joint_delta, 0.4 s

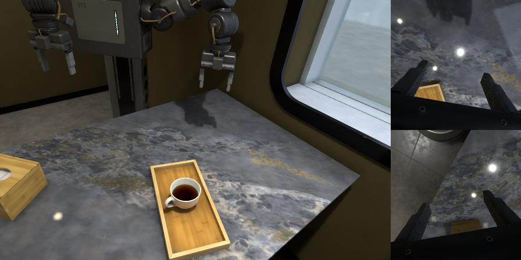R joints 141 -7 -131 103 -32 40 -156, 457 3 268, -1 1 -100, 2 100 1, 86. L joints -8 121 4 120 -69 23 128, 357 524 233, 0 0 -100, 0 100 0, 86. Torso joints 653. Camera 1167 540 612, -81 -7 -59, -14 99 7

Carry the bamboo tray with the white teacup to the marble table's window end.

R452550536479508485624475 L437542530466521498413474
